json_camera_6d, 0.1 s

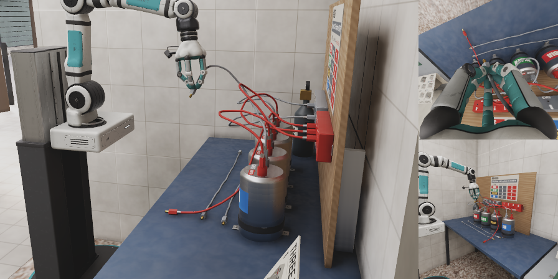R -53 -189 1394, 10 99 14, 99 -11 6, 11, tips 0 -11 146, 12 -4 146, 9 12 146, -9 11 147, -11 -4 146. Base. Camera 635, 0 -96 -29
{"arm": {"position": [-0.053, -0.189, 1.394], "rotation": [-0.073, -0.129, 0.989, 0.992, -0.107, 0.059], "gripper": 0.011, "thumb": [0.000, -0.011, 0.146], "index": [0.012, -0.004, 0.146], "middle": [0.009, 0.012, 0.146], "ring": [-0.009, 0.011, 0.147], "little": [-0.011, -0.004, 0.146]}, "base": [0.000, 0.000, 0.000]}

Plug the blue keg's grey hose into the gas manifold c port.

{"arm": {"position": [-0.077, -0.179, 1.393], "rotation": [0.248, -0.230, 0.941, 0.965, -0.026, -0.260], "gripper": 0.000, "thumb": [0.000, 0.001, 0.139], "index": [-0.005, 0.002, 0.135], "middle": [-0.002, -0.003, 0.135], "ring": [0.003, -0.004, 0.136], "little": [0.006, 0.002, 0.135]}, "base": [0.000, 0.000, 0.000]}
